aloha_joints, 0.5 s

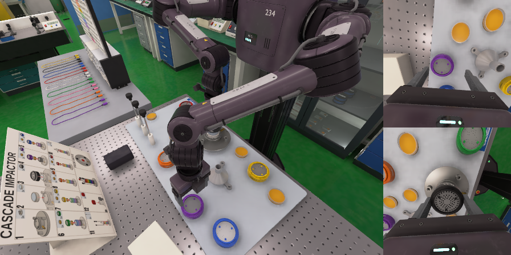R joints 98 7 -111 106 -69 2 83, 364 22 110, 0 -1 -100, -97 -25 0, 77. L joints 96 24 -121 63 -66 18 46, 603 216 93, 0 -1 -100, -100 -8 0, 90. Torso joints 762. Base. Camera 728 465 652, -36 -62 -70, -82 56 -7
[1.669, 0.415, -2.113, 1.093, -1.148, 0.308, 0.804, 0.82, 1.715, 0.128, -1.938, 1.855, -1.201, 0.040, 1.456, 0.70, 0.762, 0.000, 0.000, 0.000]

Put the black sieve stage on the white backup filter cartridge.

[1.603, 0.361, -2.147, 0.939, -1.107, 0.345, 0.738, 0.82, 1.687, 0.108, -1.968, 1.829, -1.172, 0.012, 1.449, 0.61, 0.761, 0.000, 0.000, 0.000]
